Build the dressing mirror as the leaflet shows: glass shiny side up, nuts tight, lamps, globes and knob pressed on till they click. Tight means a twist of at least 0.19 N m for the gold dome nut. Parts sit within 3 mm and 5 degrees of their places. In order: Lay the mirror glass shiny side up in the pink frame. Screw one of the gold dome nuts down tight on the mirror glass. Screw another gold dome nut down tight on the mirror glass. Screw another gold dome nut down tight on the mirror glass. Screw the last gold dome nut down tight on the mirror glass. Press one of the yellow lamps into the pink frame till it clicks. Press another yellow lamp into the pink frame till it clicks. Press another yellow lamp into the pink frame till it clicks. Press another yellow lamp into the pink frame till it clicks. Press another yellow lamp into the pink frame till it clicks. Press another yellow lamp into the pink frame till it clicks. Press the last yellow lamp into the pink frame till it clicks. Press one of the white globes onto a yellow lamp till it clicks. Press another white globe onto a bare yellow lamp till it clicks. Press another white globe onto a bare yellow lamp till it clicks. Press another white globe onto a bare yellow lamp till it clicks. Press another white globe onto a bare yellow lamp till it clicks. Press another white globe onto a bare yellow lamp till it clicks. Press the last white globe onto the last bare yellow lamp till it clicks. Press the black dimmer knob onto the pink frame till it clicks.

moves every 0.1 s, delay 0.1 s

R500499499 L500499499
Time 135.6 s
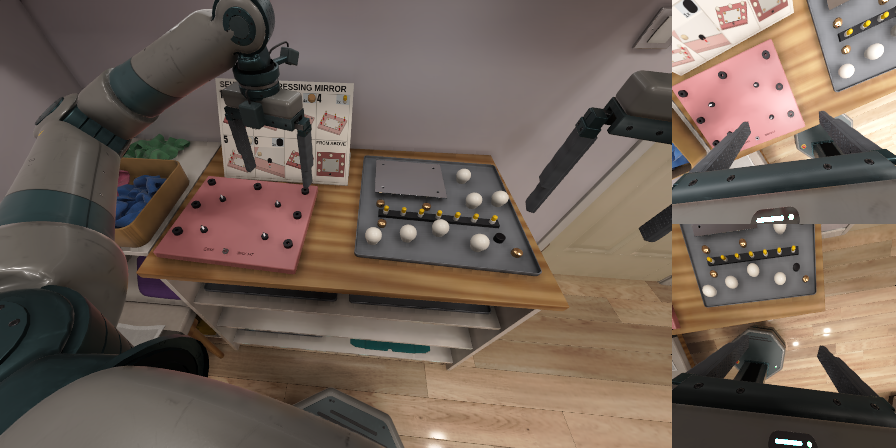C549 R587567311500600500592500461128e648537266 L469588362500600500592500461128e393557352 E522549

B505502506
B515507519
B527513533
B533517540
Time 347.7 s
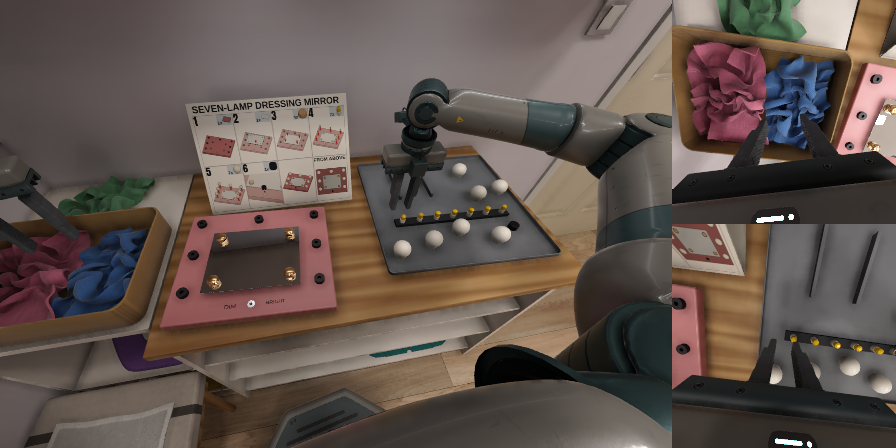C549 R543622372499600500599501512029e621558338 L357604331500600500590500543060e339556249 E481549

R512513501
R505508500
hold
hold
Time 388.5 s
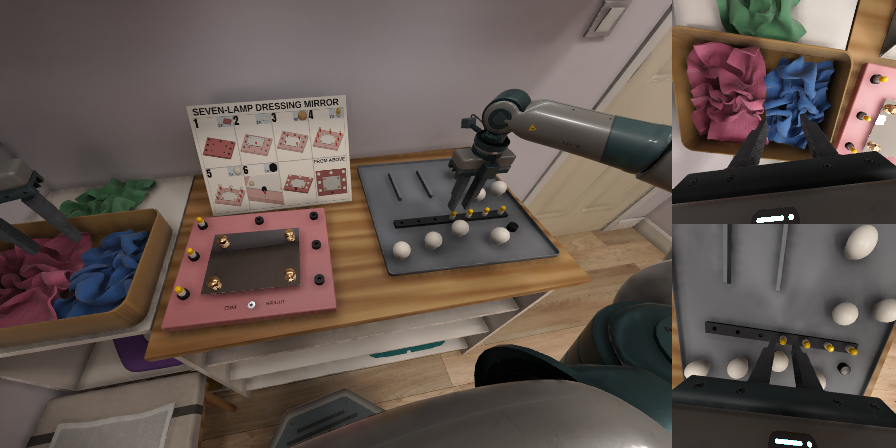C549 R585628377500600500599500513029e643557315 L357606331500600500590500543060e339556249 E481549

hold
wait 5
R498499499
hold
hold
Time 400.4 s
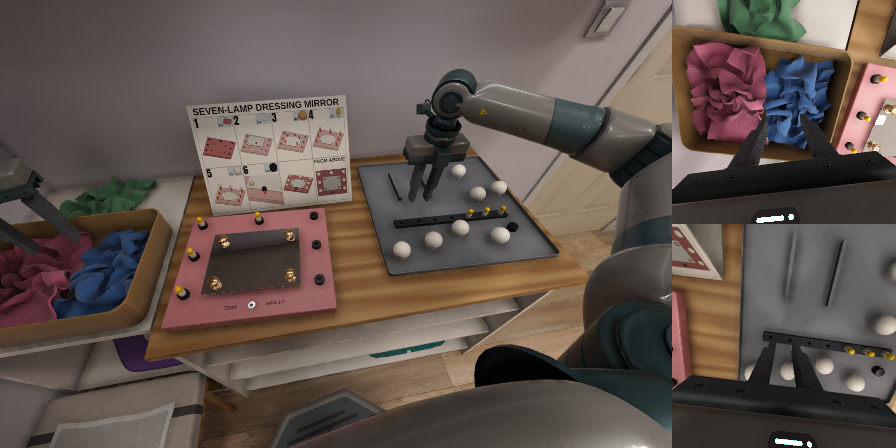C549 R558619377499600500599501512029e630558330 L357606331500600500590500543060e339556249 E481549

R567503503
R564506503
R559509502
R548514501
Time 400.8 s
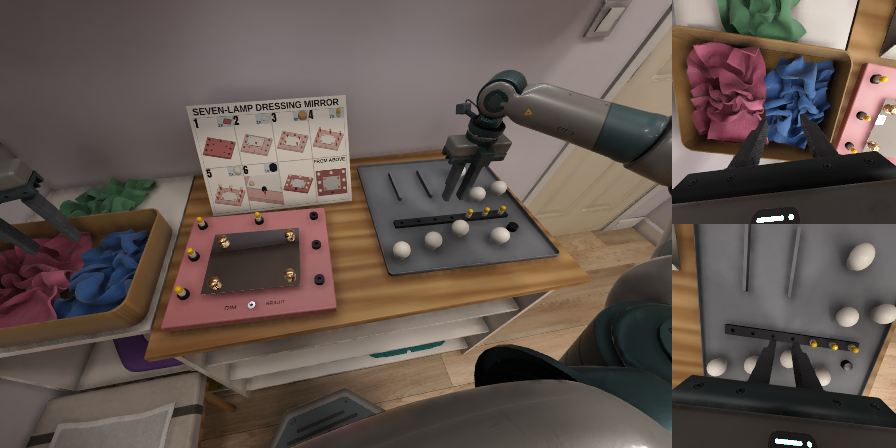C549 R581620378499600500599501512029e641556317 L357606331500600500590500543060e339556249 E481549

R536516501
R522516500
R512512500
R504507499
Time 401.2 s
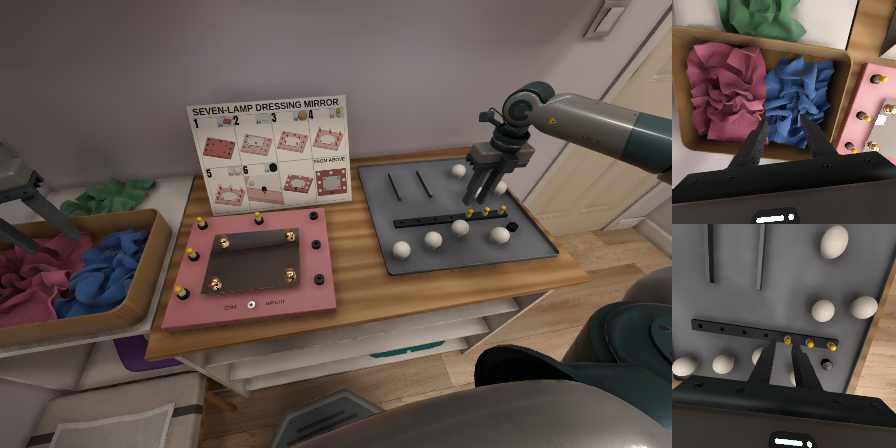C549 R595625379499600500599501512029e646556310 L357606331500600500590500543060e339556250 E481549

hold
R500500499
hold
hold
hold
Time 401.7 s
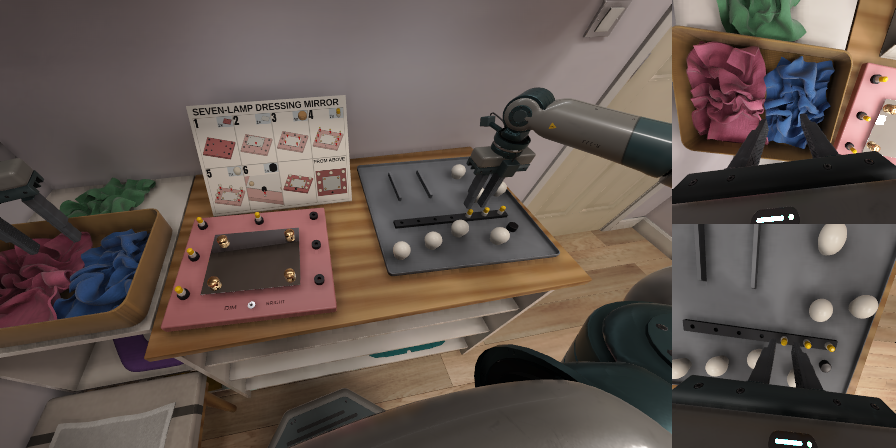C549 R597627379500600500599500512029e646556309 L357606331500600500590500543060e339556249 E481549

hold
R498499499
hold
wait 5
R500505499
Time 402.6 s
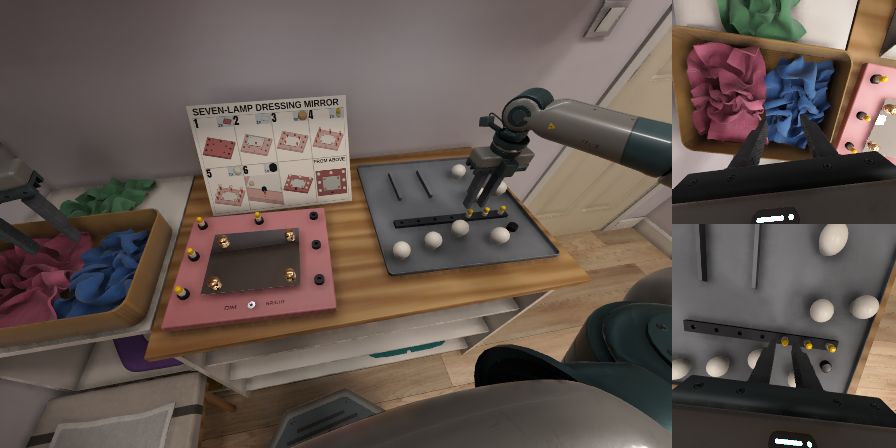C549 R596627379500600500599500512029e646556310 L357606331500600500590500543060e339556249 E481549

R501512498
R501520498
R501523499
R501520499
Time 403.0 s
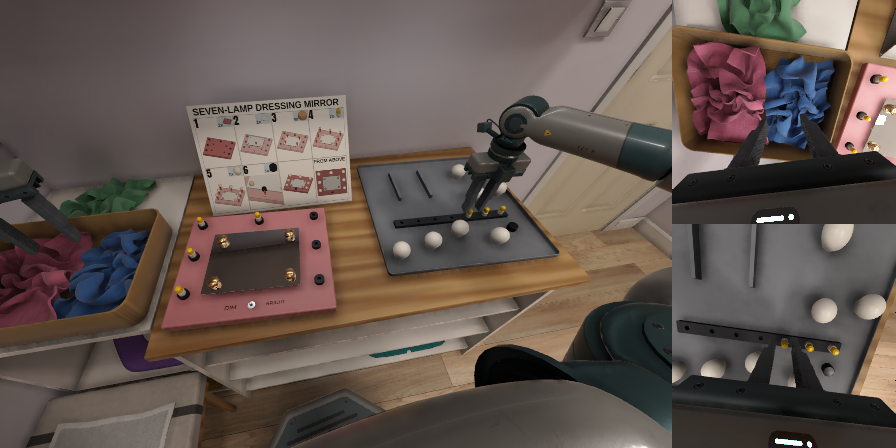C549 R596632378500600500599500512029e646557310 L357606331500600500590500543060e339556249 E481549

R500514499
R500507499
hold
hold
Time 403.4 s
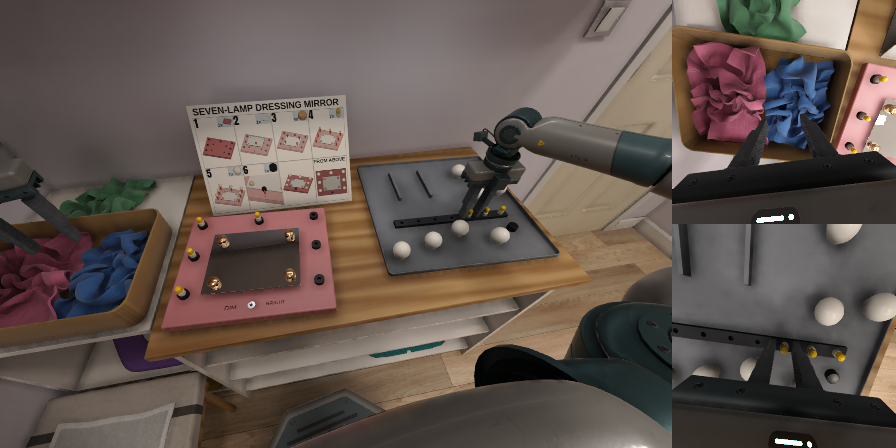C549 R597637379500600500599500512029e646558310 L357606331500600500590500543060e339556249 E481549

R500499499501500500471
hold
hold
hold
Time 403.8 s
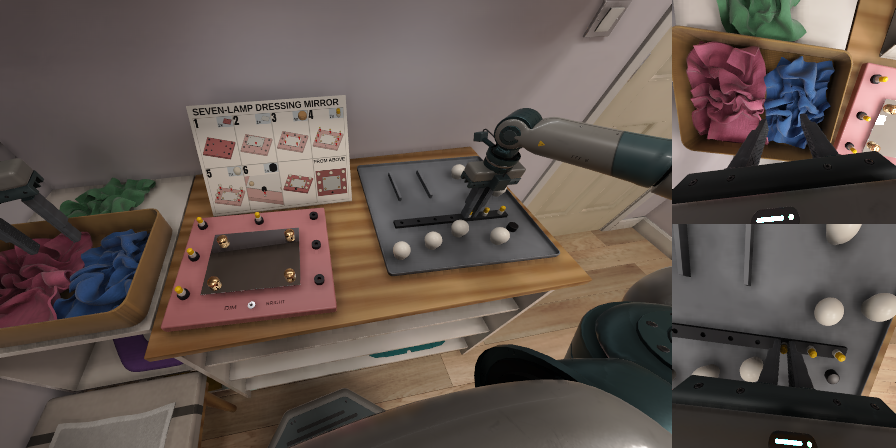C549 R597637379500600500599500512013e646558310 L357606331500600500590500543060e339556249 E481549

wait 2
R500492499
R500482499
R498465498e500491502
R493453495
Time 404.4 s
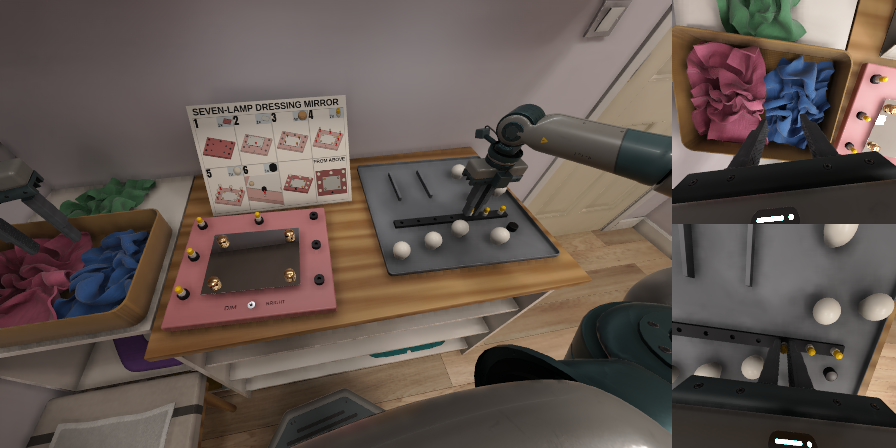C549 R597634378500600501599500512013e646557309 L357606331500600500590500543060e339556249 E481549

R480453488
R465462480
R452477475
R445490471
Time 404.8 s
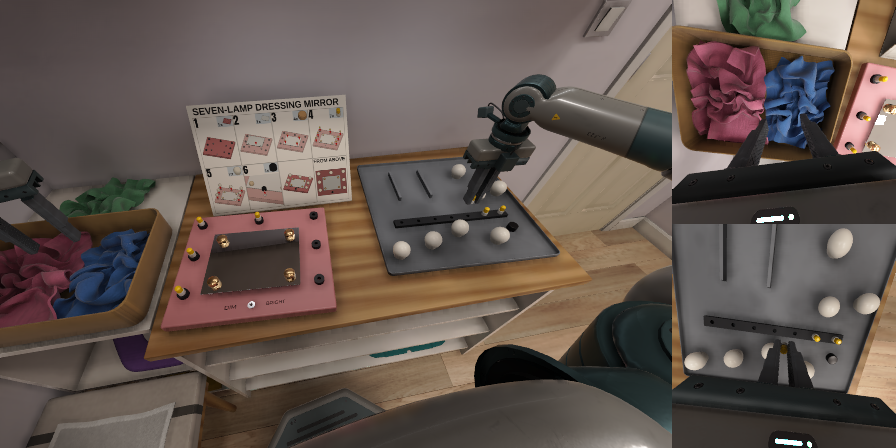C549 R588619374500600501599500512013e646554310 L357605331500600500590500543060e339556250 E481549

R441497470
R441499469
R441499468e477505530
R441499468e471504534
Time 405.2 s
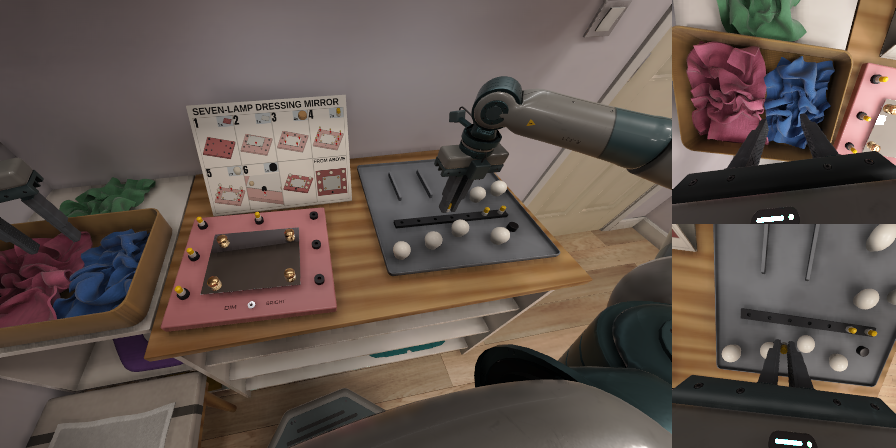C549 R568618364500600501599499512013e641556317 L357606331500600500590500543060e339556250 E481549

R441499469
R441500469
R441500469
R441499469
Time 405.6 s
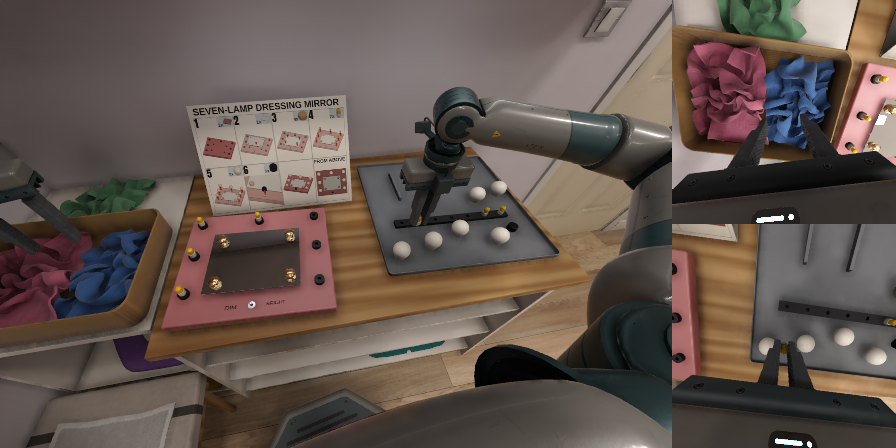C549 R547618354500600501599500512013e631558330 L357606331500600500590500543060e339556249 E481549

R441499468
R442499468e444506538
R442500469e437504537
R442500469e434505534
